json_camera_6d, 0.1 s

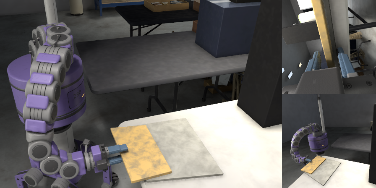R -65 228 1085, 95 -17 28, 0 85 52, 42. Base. Camera 780, 2 -85 -52
{"arm": {"position": [-0.065, 0.228, 1.085], "rotation": [0.325, 0.494, -0.806, -0.002, 0.853, 0.522], "gripper": 0.042}, "base": [0.000, 0.000, 0.000]}

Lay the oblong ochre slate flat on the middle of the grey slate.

{"arm": {"position": [-0.094, 0.232, 1.077], "rotation": [0.326, 0.493, -0.807, -0.001, 0.853, 0.521], "gripper": 0.050}, "base": [0.000, 0.000, 0.000]}
